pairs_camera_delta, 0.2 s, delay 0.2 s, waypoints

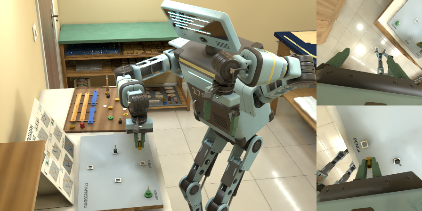R -80 169 1728, -1 88 48, -99 5 -11, 15. L 203 61 1325, -1 88 47, -60 -39 70, 110. Base. Camera 1067, 1 -88 -47

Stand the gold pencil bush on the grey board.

R: position x=+14 y=+33 z=-23 rotation rx=-0.5 ry=-0.4 rz=-0.2 grip=-7 | L: position x=-1 y=-1 z=+0 rotation rx=+0.1 ry=+0.1 rz=+0.0 | base forward=+0 left=+0 turn_left=+0.0
